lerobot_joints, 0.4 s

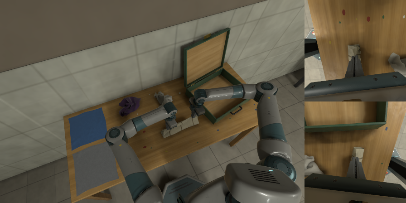R joints 86 43 -100 111 83 -80 -21, 558 -211 98, 0 0 -100, -100 0 0, 2. L joints 79 16 -91 101 79 -88 -1, 547 -4 88, -1 0 -100, 100 8 -1, 2. Torso joints 737. Base. Camera 139 231 1168, 52 -16 -84, -36 -93 -4
{"right_j1.pos": 86.1, "right_j2.pos": 42.7, "right_j3.pos": -99.6, "right_j4.pos": 110.7, "right_j5.pos": 82.9, "right_j6.pos": -79.7, "right_j7.pos": -20.8, "right_grip.pos": 2, "left_j1.pos": 78.5, "left_j2.pos": 16.3, "left_j3.pos": -91.1, "left_j4.pos": 100.5, "left_j5.pos": 78.8, "left_j6.pos": -88.0, "left_j7.pos": -0.6, "left_grip.pos": 1, "t1.pos": 737.4, "forward.pos": 0.0, "left.pos": 0.0, "turn_left.pos": 0.0}

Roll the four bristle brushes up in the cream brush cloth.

{"right_j1.pos": 83.7, "right_j2.pos": 39.6, "right_j3.pos": -99.5, "right_j4.pos": 101.3, "right_j5.pos": 82.1, "right_j6.pos": -77.7, "right_j7.pos": -26.6, "right_grip.pos": 2, "left_j1.pos": 77.3, "left_j2.pos": 14.8, "left_j3.pos": -91.4, "left_j4.pos": 92.0, "left_j5.pos": 77.6, "left_j6.pos": -85.9, "left_j7.pos": -7.3, "left_grip.pos": 2, "t1.pos": 737.4, "forward.pos": 0.0, "left.pos": 0.0, "turn_left.pos": 0.0}
